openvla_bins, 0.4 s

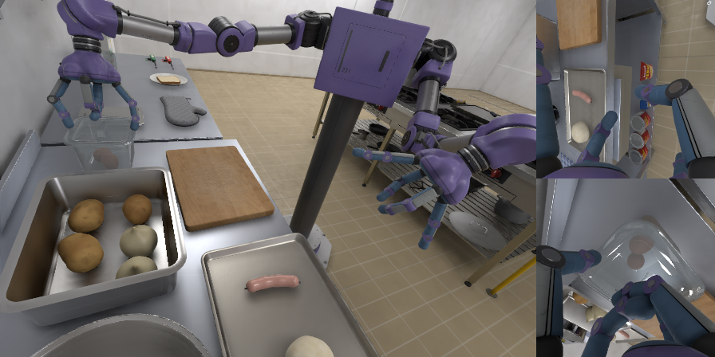R -477 -154 703, -7 96 28, 94 -3 35, 134, tips 0 -62 178, -14 0 153, 1 92 179, 25 0 113. L 288 58 625, -74 50 45, 32 -34 89, 45, tips 0 32 179, 143 0 160, 0 -32 179, -146 0 158. Camera 510, 18 -79 -58

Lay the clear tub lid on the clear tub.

128 129 127 128 128 127 156 128 128 128 128 128 128 128 128 128 128 128 128 128 128 128 128 128 128 58 128 128 128 128 128 128 128 128 128 128 128 128
